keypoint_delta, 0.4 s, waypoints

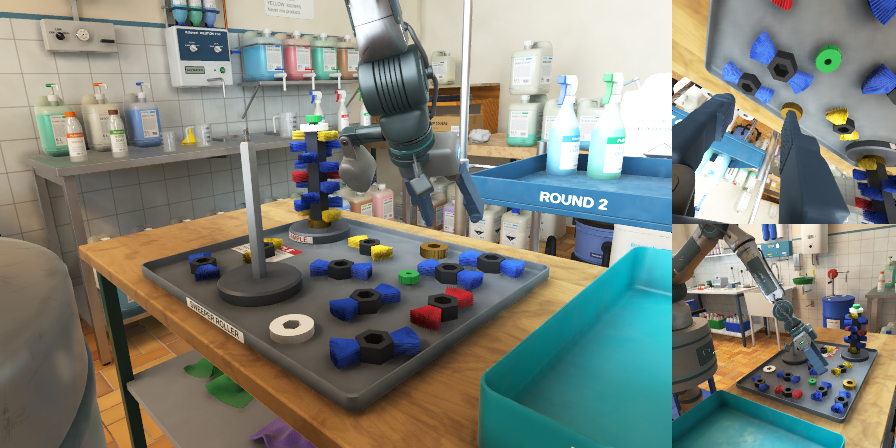R 149 192 702, 31 83 47, -91 10 41, 59. Camera 303, -1 28 96, 100 4 0

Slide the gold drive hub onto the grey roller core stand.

R493535569494483538494467538
